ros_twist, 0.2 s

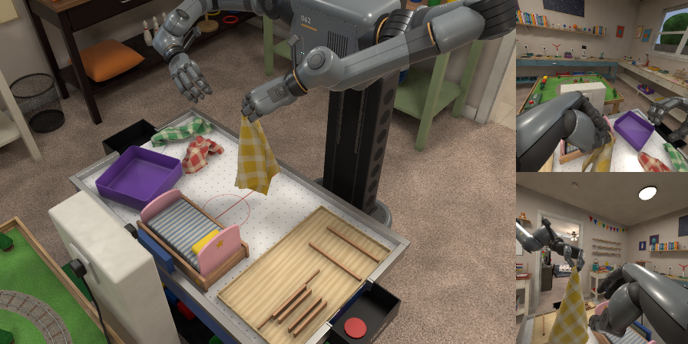R 467 -142 334, -11 76 -64, 70 51 49, 40, tips 17 19 124, 26 75 125, 6 75 125, -15 75 121. L 484 46 379, -4 -67 -74, -100 8 -2, 0, tips 16 -38 124, 24 -50 125, 6 -48 125, -13 -47 121. Base. Camera 1134 753 1070, -50 -52 -69, -70 72 -4

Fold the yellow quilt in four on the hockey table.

right_twist: {linear: {x: 0.016, y: -0.004, z: -0.090}, angular: {x: 0.38, y: 0.44, z: -0.22}}
right_gripper: {position: 0.040}
right_thumb: {thumb_x: 0.000, thumb_y: 0.000, thumb_z: 0.000}
right_index: {index_x: 0.000, index_y: 0.000, index_z: 0.000}
right_middle: {middle_x: 0.000, middle_y: 0.000, middle_z: 0.000}
right_ring: {ring_x: 0.000, ring_y: 0.000, ring_z: 0.000}
left_twist: {linear: {x: 0.019, y: -0.016, z: 0.028}, angular: {x: 0.07, y: -0.01, z: -0.04}}
left_gripper: {position: 0.000}
left_thumb: {thumb_x: 0.000, thumb_y: 0.000, thumb_z: 0.000}
left_index: {index_x: 0.000, index_y: 0.000, index_z: 0.000}
left_middle: {middle_x: 0.000, middle_y: 0.000, middle_z: 0.000}
left_ring: {ring_x: 0.000, ring_y: 0.000, ring_z: 0.000}
cmd_vel: {linear: {x: 0.000, y: 0.000}, angular: {z: 0.00}}
